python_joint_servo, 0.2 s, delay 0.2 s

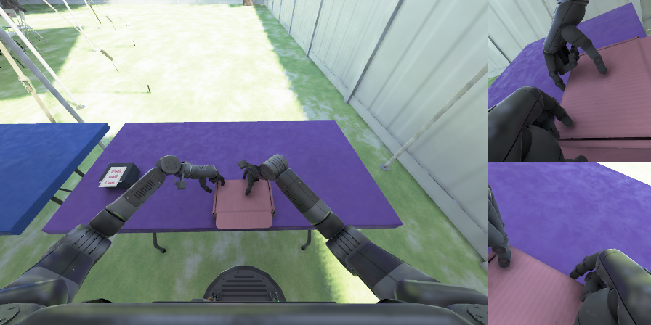R joints 30 14 -40 92 29 -73 42, 471 -6 843, -22 34 -92, 97 13 -18, 53, tips 15 0 125, 15 93 125, 6 43 74, -10 41 66, -21 39 60. L joints 31 35 -39 85 84 -60 -41, 458 124 845, -10 -26 -96, -47 86 -18, 26, tips 15 -19 124, 15 -76 125, 7 -43 74, -10 -40 66, -22 -39 60. Torso joints 363. Base. Head 0 49. Camera 71 1 1453, 66 0 -75, 0 -100 0
right.servo_j([0.518, 0.237, -0.702, 1.598, 0.507, -1.269, 0.740])
right.gripper.move(0.053)
right.move_thumb(0.015, 0.000, 0.125)
right.move_index(0.015, 0.093, 0.125)
right.move_middle(0.006, 0.043, 0.074)
right.move_ring(-0.010, 0.041, 0.066)
right.move_little(-0.021, 0.039, 0.060)
left.servo_j([0.548, 0.609, -0.688, 1.485, 1.466, -1.046, -0.707])
left.gripper.move(0.026)
left.move_thumb(0.015, -0.019, 0.124)
left.move_index(0.015, -0.076, 0.125)
left.move_middle(0.007, -0.043, 0.074)
left.move_ring(-0.010, -0.040, 0.066)
left.move_little(-0.022, -0.039, 0.060)
torso.move(0.363)
base.move(0.000, 0.000, 0.000)
head.move(0.001, 0.849)

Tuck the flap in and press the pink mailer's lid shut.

right.servo_j([0.511, 0.234, -0.706, 1.590, 0.493, -1.259, 0.746])
right.gripper.move(0.052)
right.move_thumb(0.015, 0.001, 0.124)
left.servo_j([0.492, 0.673, -0.702, 1.758, 1.327, -1.013, -0.452])
left.move_thumb(0.016, -0.019, 0.124)
left.move_index(0.015, -0.075, 0.125)
left.move_little(-0.021, -0.039, 0.060)
